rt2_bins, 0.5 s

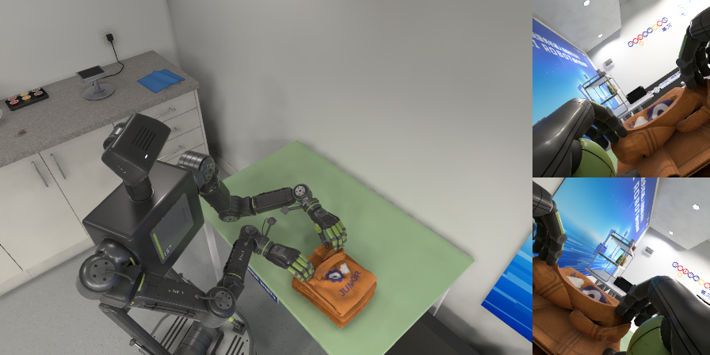R 438 180 903, 66 -4 -75, 74 -13 66, 42, tips 15 18 124, 21 75 125, 4 75 126, -13 75 121, -28 77 109. L 487 316 904, 52 -41 -75, -65 39 -66, 41, tips 15 -19 124, 21 -75 125, 4 -75 125, -12 -76 122, -28 -78 109. Base. Camera 658 -483 1986, -34 65 -68, 91 42 -4

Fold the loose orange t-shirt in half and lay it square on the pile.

0 115 133 142 138 154 129 146 128 129 128 128 128 128 128 128 128 128 128 128 128 128 128 115 133 141 136 153 129 145 128 128 128 128 128 128 128 128 128 128 128 128 128 128 128 128 128 128
